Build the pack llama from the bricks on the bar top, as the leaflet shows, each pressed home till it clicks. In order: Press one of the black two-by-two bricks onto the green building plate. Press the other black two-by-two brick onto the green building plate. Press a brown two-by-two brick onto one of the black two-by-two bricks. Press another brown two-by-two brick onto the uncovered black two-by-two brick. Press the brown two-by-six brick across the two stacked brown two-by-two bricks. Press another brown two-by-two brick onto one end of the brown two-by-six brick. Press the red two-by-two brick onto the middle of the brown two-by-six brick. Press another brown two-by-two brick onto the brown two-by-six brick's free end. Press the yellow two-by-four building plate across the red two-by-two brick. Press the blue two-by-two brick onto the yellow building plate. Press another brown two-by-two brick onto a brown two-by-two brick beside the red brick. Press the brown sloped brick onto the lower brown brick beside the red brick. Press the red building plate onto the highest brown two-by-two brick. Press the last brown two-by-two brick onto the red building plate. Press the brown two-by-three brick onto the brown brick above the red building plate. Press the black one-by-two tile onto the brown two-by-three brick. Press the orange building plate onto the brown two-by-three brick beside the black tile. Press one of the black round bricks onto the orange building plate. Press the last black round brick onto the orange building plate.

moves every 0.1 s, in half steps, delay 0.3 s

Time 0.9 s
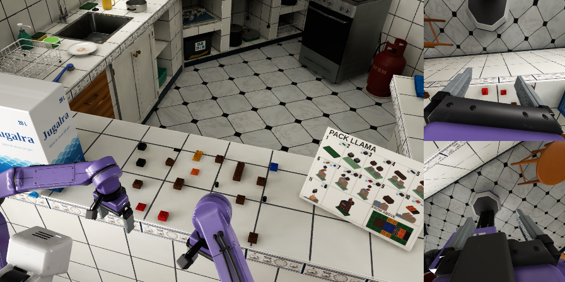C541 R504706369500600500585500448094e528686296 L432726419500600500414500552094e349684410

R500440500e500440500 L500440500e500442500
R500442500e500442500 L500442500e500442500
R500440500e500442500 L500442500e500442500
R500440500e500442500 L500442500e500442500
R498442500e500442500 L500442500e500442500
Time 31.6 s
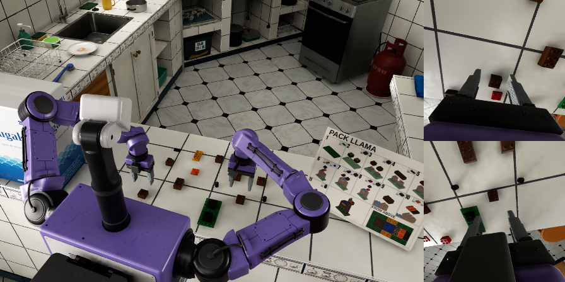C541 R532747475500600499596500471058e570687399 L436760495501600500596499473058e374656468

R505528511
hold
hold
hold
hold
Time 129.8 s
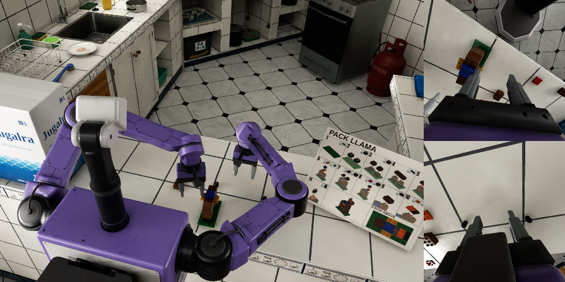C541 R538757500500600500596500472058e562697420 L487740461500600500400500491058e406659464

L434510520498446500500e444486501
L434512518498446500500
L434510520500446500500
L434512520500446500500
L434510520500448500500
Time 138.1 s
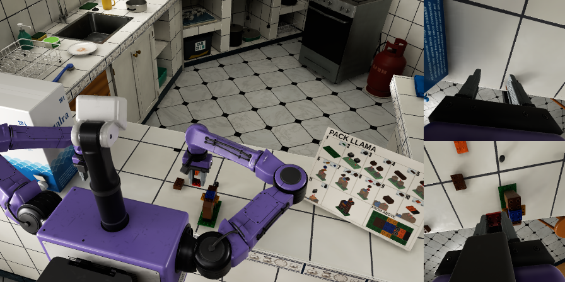C541 R492738472499600500597501475031e560684420 L390756491500600500597500474058e330668441

R534514502
hold
R508506499
hold
hold
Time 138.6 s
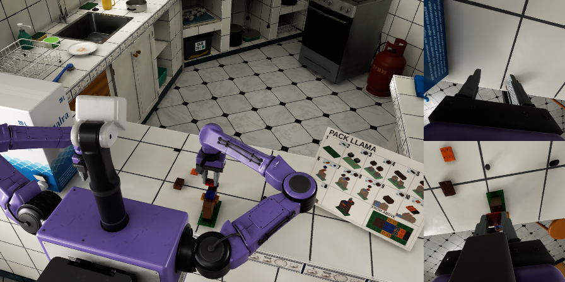C541 R505738473500600500597500475031e564685414 L390756491500600500597500474058e330668441

R500500500
R500502500
R500508500500498500500
R500516500e502514502
R500522500e504520502
R500526500
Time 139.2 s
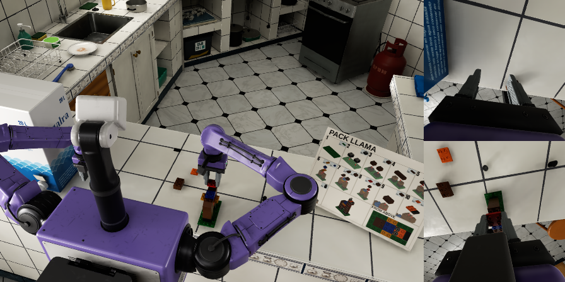C541 R506739473500600500597500475031e565685413 L390756491500600500597500474058e330668441

R500522500
R500518498
R500514498
R500516498
R498520498
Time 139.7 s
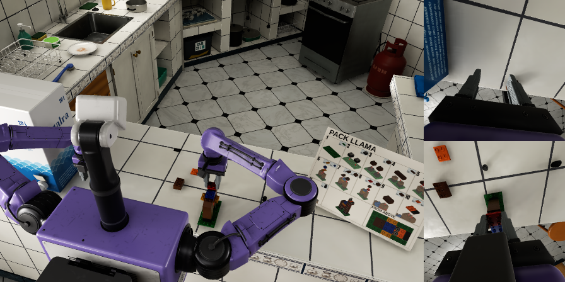C541 R506743473500600500597500476031e565688414 L390756491500600500597500474058e330668441

R500522498
R500522498
hold
R500508498
R500500498
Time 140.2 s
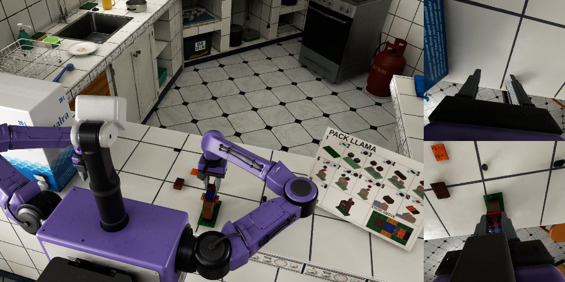C541 R506745473500600501597500476031e565689414 L390756490500600500597500474058e330668441

hold
R500498498
hold
hold
hold
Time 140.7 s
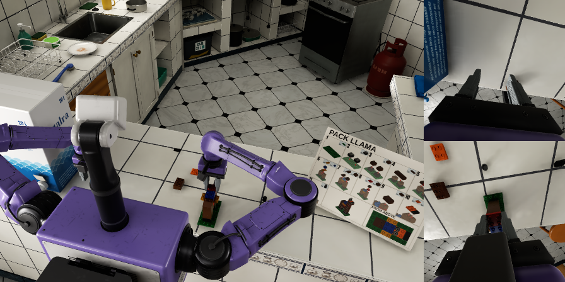C541 R506746473500600501597500476031e565689413 L390757491500600500597500474058e330668441

hold
R500500500500500500514
hold
hold
R500500500
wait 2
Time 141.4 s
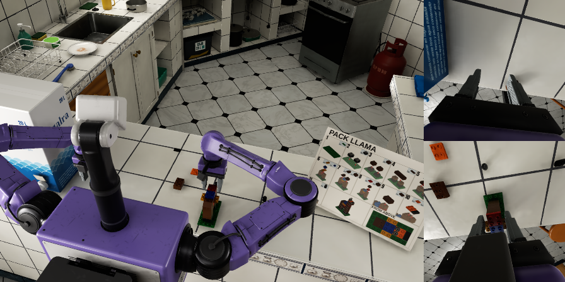C541 R505746472500600500597500476045e565689413 L390756491500600500597500474058e330668441

R502480500 L512504484
R508460499 L526508467500502500500
R535440492e513482472 L549514440
R567430486e526484449 L563518422500504500500
R600432478500502500500e536492429 L565518422
R620436476e539498419 L557516433
R630444473500502500500 L537510455
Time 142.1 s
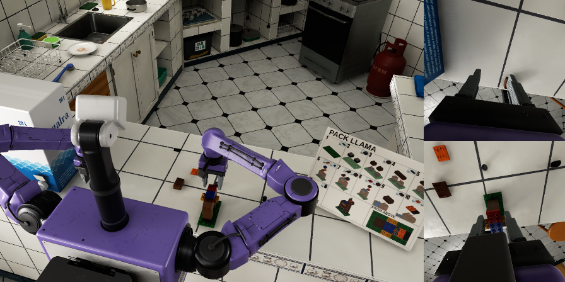C541 R506741472500600500597500476045e566687412 L393757487500600500596500474058e331668442

R634448472498502500500
R632450472498504500500
R628452473
R608460477
R586468482
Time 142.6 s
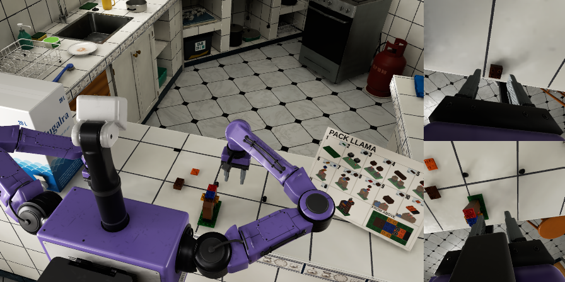C541 R527730468500600501597500475045e572686398 L402760476500600500596500472058e334666445

R553480490
R528490495
hold
hold
hold
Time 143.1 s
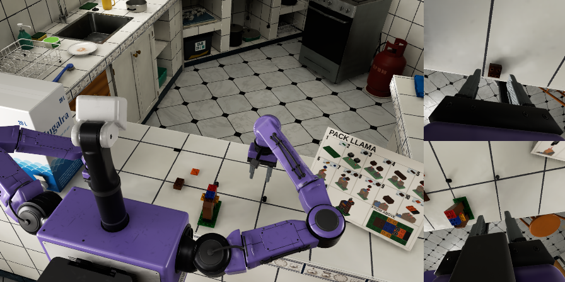C541 R546722464499600500596501474045e575686387 L402760475500600500596500472058e334666445

hold
L500518500500500500488
L500538498
L500554498
L500556498
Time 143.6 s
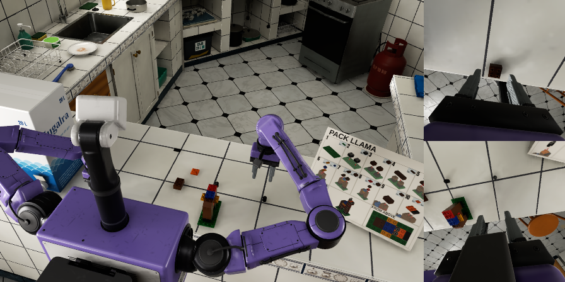C541 R548722464500600500596500474045e575686387 L402760475500600500596500472056e334666445

L502542500
hold
hold
L500502498500500500460
L500500498500500500460
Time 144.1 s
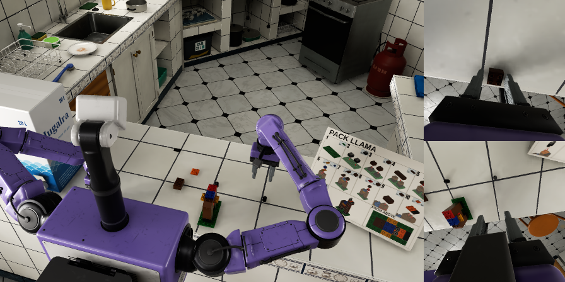C541 R548722464500600500596500474045e575686387 L402768475500600500596500472046e336669449

L500500500500500500468
L500500500
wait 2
L500478500
L502454500
L520430500
L544420499
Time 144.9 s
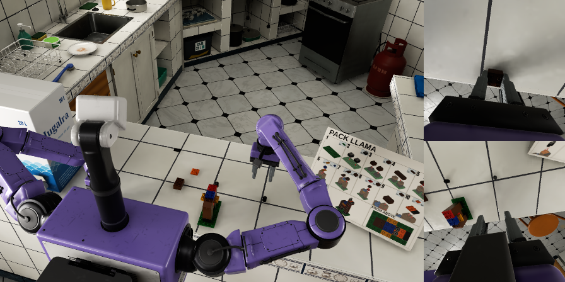C541 R548722464500600500596500474045e575686387 L402770475500600500596500472030e336669450

L582426498500498500500
R502500500 L615440499
L640452496
L652460494
L658462493
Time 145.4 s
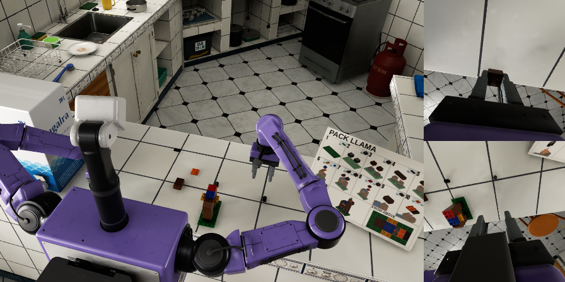C541 R548722464500600500596500474045e575686387 L407758475500600500596500473030e338664448

L658464491500498498500e639472550
L660464491e640478540
L660464491e638486530
L660464493e638494522
L658464493e635500514
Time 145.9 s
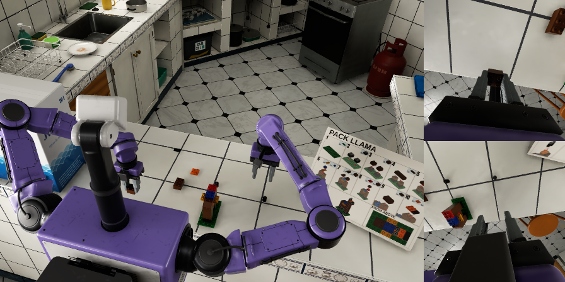C541 R548722464500600500596500474045e575686387 L434750475499600500596501473030e361657460

L658464493500498498500e634506506
L658464493e633512500
L658464493e634518492
L657464496500498498500e635522484
L657466496e634528474
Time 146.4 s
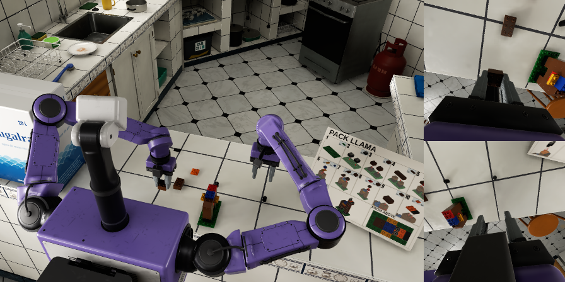C541 R548722464500600500596500474045e575686387 L460744474499600500597501474030e387655464

L651470496e631534466
L628482495
L600492496
L562500499
hold
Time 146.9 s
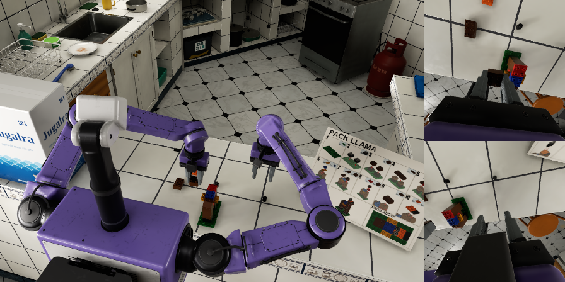C541 R548722464500600500596500474045e575686387 L489737473499600500597501475030e413659461

hold
hold
hold
hold
L500510500500498500500
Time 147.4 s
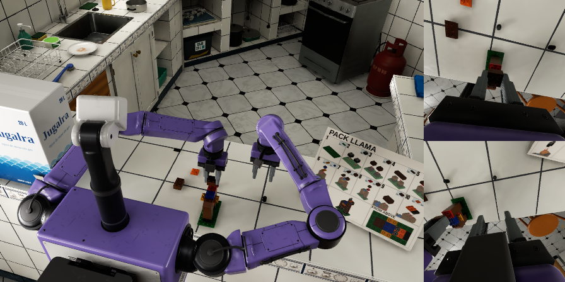C541 R548722464500600500596500474045e575686387 L505736472500600500597500475030e424664457

L500520500
L498528500
L498530500
L498528500
L500524500
L500524500
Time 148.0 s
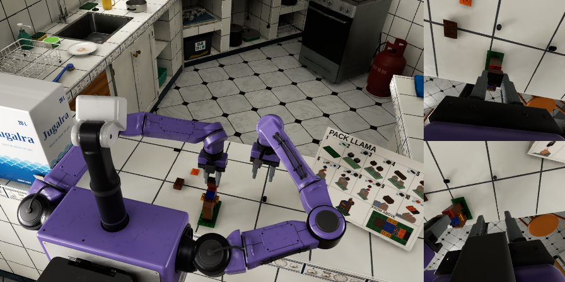C541 R548722464500600500596500474045e575686387 L505738472500600500597500476030e425665458

L500524500
L500522500
L500520500
L500508500
L500500500
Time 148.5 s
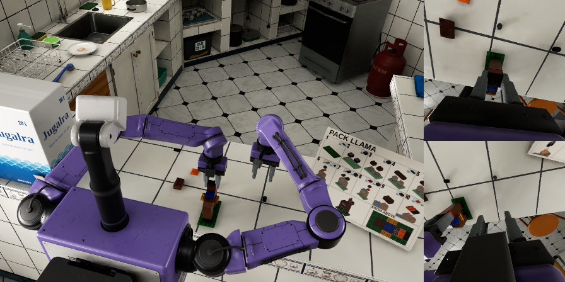C541 R548722464500600500596500474045e575686387 L505742472500600500597500476030e425667459

L500498500
hold
hold
hold
hold
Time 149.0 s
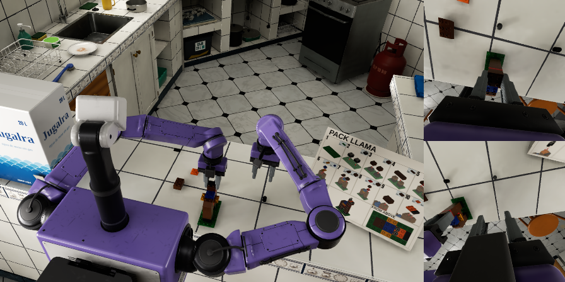C541 R548722464500600500596500474045e575686387 L505742472500600500597500476030e425667459

hold
L498498500
hold
hold
hold
L498498498500500500515
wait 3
L500500500
hold
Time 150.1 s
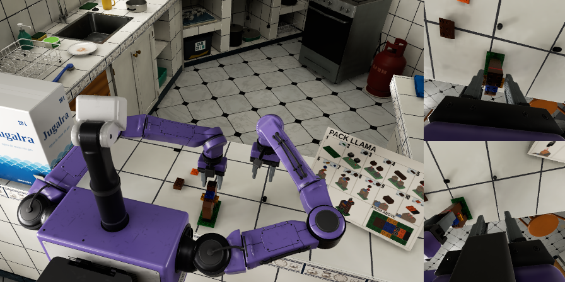C541 R548722464500600500596500474045e575686387 L505742472500600500597500476045e425667459

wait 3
L498476500
L494456501500500500513
L479442509500498500500
L461446513500496500500
L450464516500494500500
L444484519
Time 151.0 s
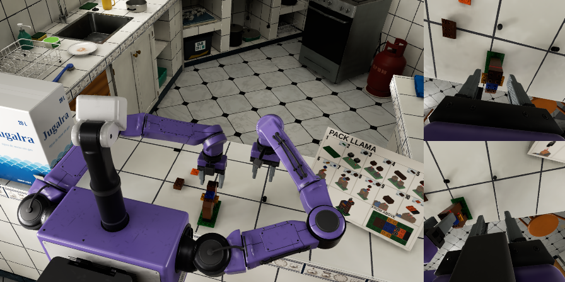C541 R548722464500600500596500474045e575686387 L505739472500600500597500476058e424666459

L426508525500492500500e436478520
L405528533500490500500e418482526
L382548540498486500500e403486530
L368560544498484500500e393494533
L362568544498482500500
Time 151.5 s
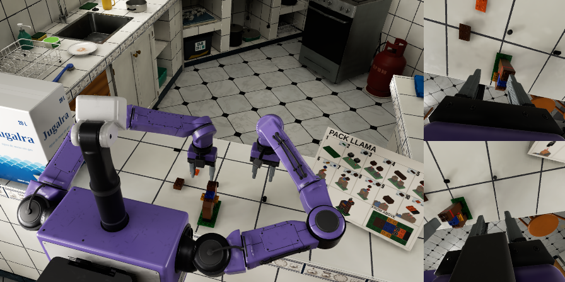C541 R548722464500600500596500474045e575686387 L495734476500600500598500480058e416660460

L364574544500482500500
L364576544500482500500
L370574542500484502500
L387562535500486502500
L411550529500490502500
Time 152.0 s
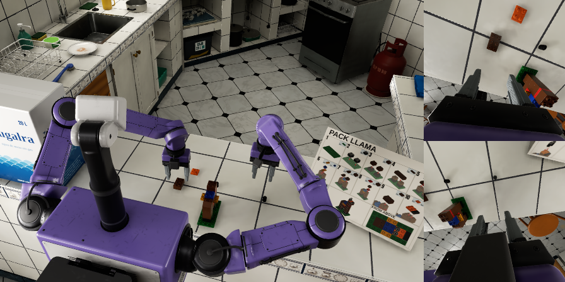C541 R548722464500600500596500474045e575686387 L471745484501600500600499490058e396659466

L444532517
L471516509
hold
hold
hold
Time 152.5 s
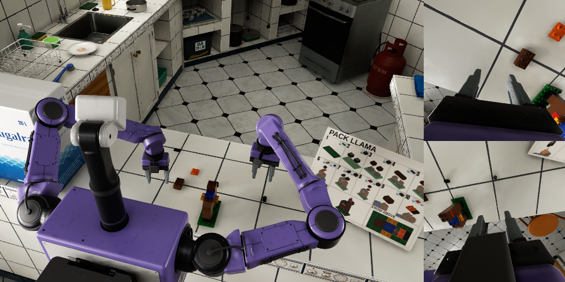C541 R548722464500600500596500474045e575686387 L452756490500600500600500498058e381662469

hold
B500500499
B500500490
B500500473
R502500498 B500500453
R505500495 L506500497 B500500439
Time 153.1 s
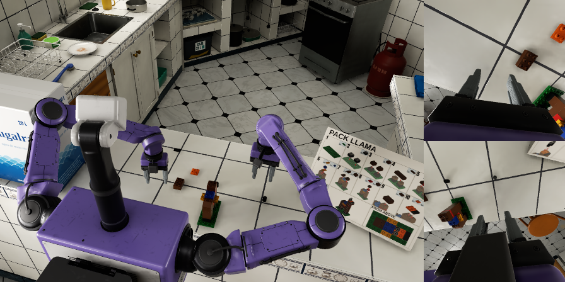C541 R548722463500600500596500474045e575686387 L452756490500600500600500498058e381662469

B500500434
B500500436
B500500447
B500500463
L496500502 B500500483
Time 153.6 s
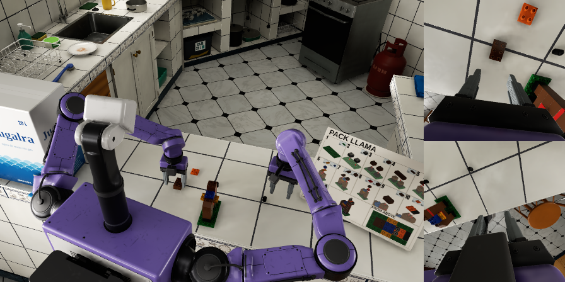C541 R561722446500600500591500459045e576686365 L470756487500600500598500483058e396662477

R496500504 L496500502
L496500502
L496500502
hold
R500500500
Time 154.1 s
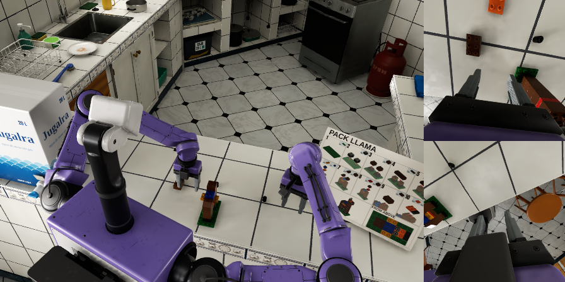C541 R569722432500600500586500449045e574686350 L483756483500600500596500472058e408662481

hold
hold
hold
L489504513
L477508531
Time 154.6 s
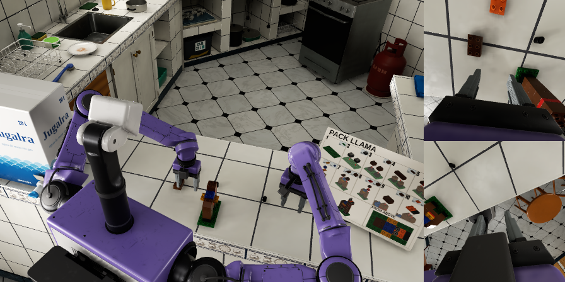C541 R568722432500600500586500449045e574686351 L482756483500600500596500472058e408662481

L458516555
L444522575500498500500
L442522575
L451518564
L468512540
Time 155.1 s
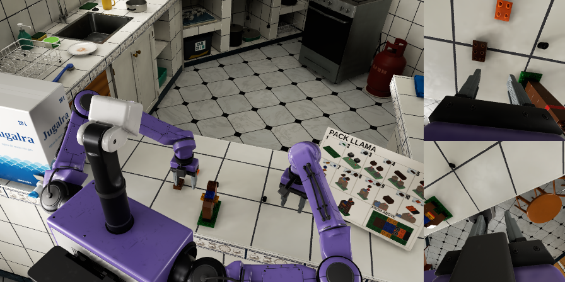C541 R568722432500600500586500449045e574686351 L479757488500600500596500472058e405663482

hold
hold
hold
hold
hold
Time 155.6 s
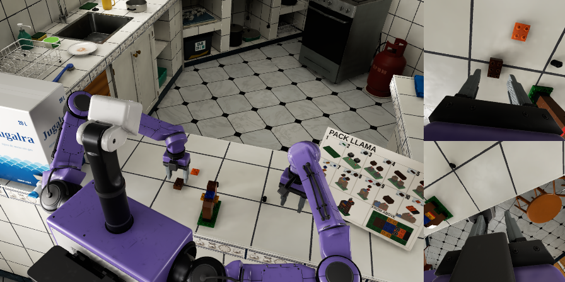C541 R568722432500600500586500449045e574686351 L471760498500600500596500473058e399665484

L500518500500500500488
L500536500
L500554500
L500556502
R500500500 L500542500
hold
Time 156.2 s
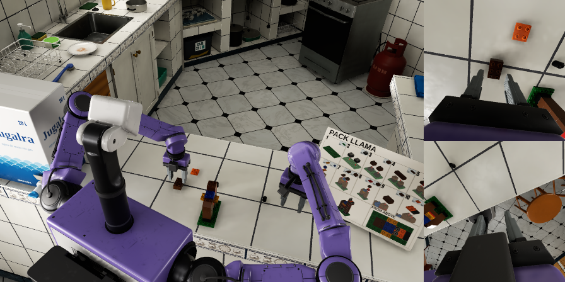C541 R568722432500600500586500449045e574686351 L471762498500600500596500473046e399666485

hold
L500502500500500500460
L500500500500500500460
L500500500500500500460
L500500500500500500490
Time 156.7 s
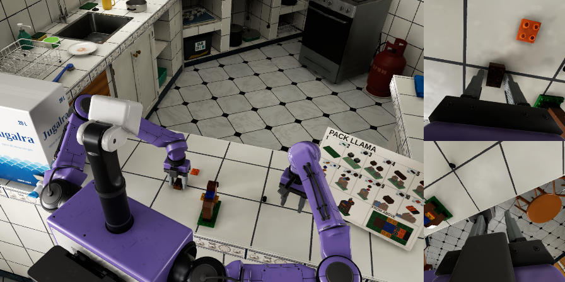C541 R568722432500600500586500449045e574686351 L471770498500600500596500473046e401670486

L500500500500500500490
L498500500500500500490
hold
hold
hold
L500500500
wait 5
L500502500
hold
hold
L500480500
L502458498
L513424492
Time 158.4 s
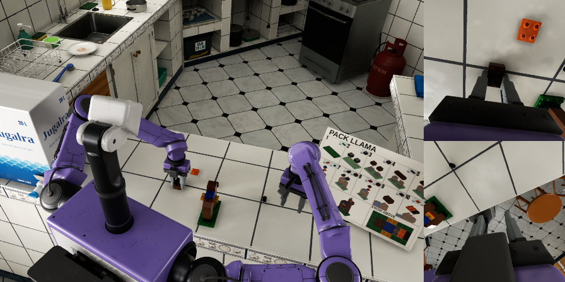C541 R568722432500600500586500449045e574686351 L471770498500600500596500473030e401670486

L526400479
L548386464500498500500
L565386450
L578388440500496500500e546452464
L585394436e556454461
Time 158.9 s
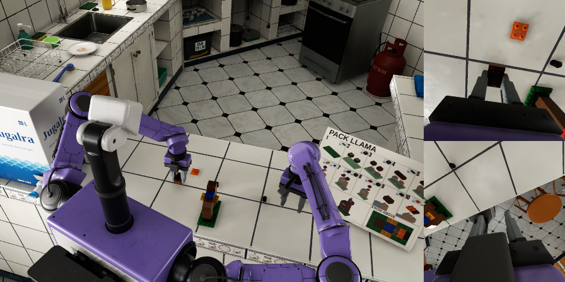C541 R568722432500600500586500449045e574686351 L473759497500600500596500473030e400666485

L589396433
L591404431498496500500
L585422434
L577442439
L565466450
